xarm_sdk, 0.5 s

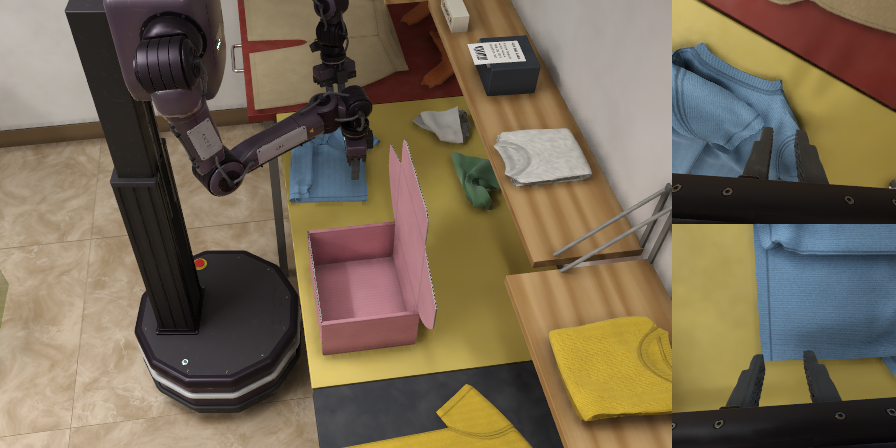R 427 -4 87, 0 0 -100, -9 100 0, 39. L 385 276 66, 6 -23 -97, 86 50 -6, 22. Base. Camera 387 -1343 1397, 0 66 -75, 100 0 -1
right.set_servo_cartesian([427.2, -3.7, 87.0, -179.8, -0.3, -175.1])
right.set_gripper_position(301)
left.set_servo_cartesian([385.3, 276.4, 66.4, -176.2, 13.0, 120.9])
left.set_gripper_position(167)
base.move(0.0, 0.0, 0.0)

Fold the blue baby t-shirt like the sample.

right.set_servo_cartesian([427.5, -3.4, 86.6, -179.8, -0.3, -175.0])
left.set_servo_cartesian([406.2, 257.7, 77.7, -175.8, 7.8, 139.6])
left.set_gripper_position(237)
base.move(0.1, 0.0, 0.0)
